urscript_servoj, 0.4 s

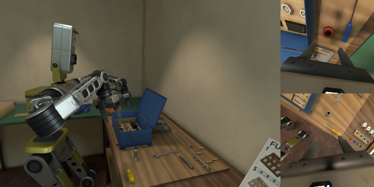R joints 98 65 -71 129 -84 102 4, 364 -240 255, 26 0 -97, 84 -50 23, 70. L joints 122 73 -124 115 -95 75 -125, 431 350 145, 25 6 -97, -24 97 0, 74. Torso joints 398. Base. Camera 445 -959 549, 6 97 -22, 100 -6 2
servoj([1.7183, 1.1310, -1.2348, 2.2494, -1.4632, 1.7860, 0.0759]) # right
rq_move(93) # right
servoj([2.1336, 1.2692, -2.1678, 2.0055, -1.6614, 1.3033, -2.1830]) # left
rq_move(83) # left
set_torso([0.398])
set_base([0.000, 0.000, 0.0000])

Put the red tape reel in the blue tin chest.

servoj([1.7202, 1.1288, -1.2344, 2.2469, -1.4617, 1.7881, 0.0770]) # right
servoj([2.0241, 1.2656, -2.1603, 1.9983, -1.7316, 1.2281, -2.1579]) # left
rq_move(85) # left
set_torso([0.397])
